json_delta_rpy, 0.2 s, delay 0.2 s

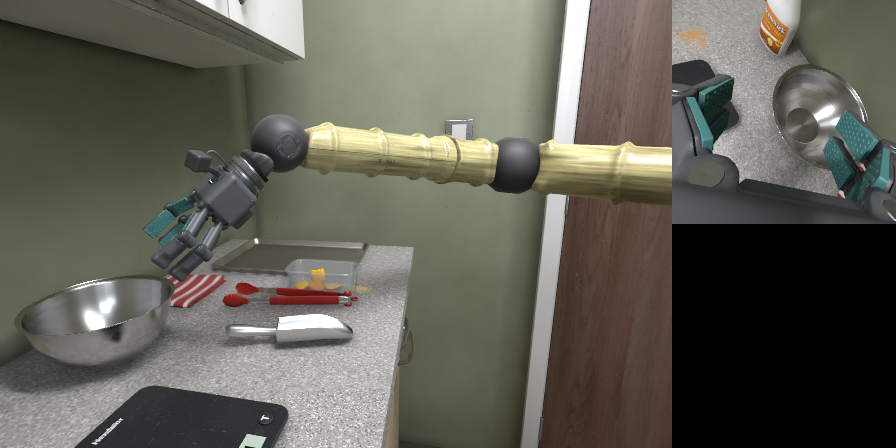R 675 528 194, 10 78 -62, 99 -2 14, 100. Camera 101 579 354, 84 -49 -24, -52 -86 -3

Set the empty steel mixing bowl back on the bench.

{}
